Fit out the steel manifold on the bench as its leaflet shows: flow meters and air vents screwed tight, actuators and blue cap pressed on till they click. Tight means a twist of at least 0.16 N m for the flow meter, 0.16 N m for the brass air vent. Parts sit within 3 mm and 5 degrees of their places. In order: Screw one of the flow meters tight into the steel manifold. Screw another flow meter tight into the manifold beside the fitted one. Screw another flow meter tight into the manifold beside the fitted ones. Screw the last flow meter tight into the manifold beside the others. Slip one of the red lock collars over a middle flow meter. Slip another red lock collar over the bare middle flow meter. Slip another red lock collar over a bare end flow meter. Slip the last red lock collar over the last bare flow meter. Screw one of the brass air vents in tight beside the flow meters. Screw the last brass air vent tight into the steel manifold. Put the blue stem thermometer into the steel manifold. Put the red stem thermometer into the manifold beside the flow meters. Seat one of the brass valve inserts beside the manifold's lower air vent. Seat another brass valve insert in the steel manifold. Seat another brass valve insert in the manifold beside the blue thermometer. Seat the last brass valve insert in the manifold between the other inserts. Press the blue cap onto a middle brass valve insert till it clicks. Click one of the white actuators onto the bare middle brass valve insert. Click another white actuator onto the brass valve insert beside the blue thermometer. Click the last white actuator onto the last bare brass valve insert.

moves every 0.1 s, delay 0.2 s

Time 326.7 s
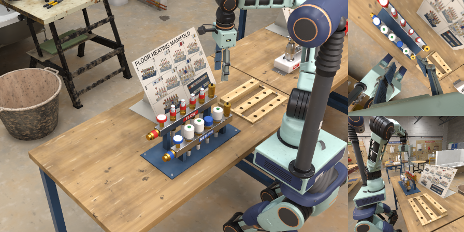C538 R547725612501600499475501597070e632667628

hold
hold
hold
hold
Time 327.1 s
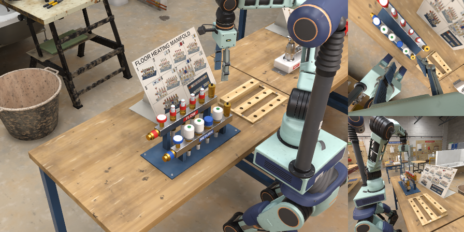C538 R547725612500600500475501597070e632667628

hold
hold
hold
hold
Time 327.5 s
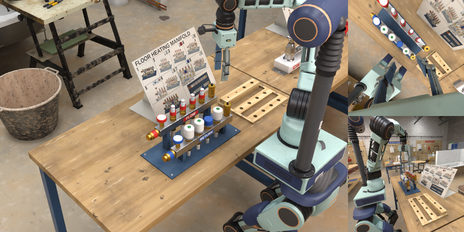C538 R547725612500600500475501597070e632667628

done
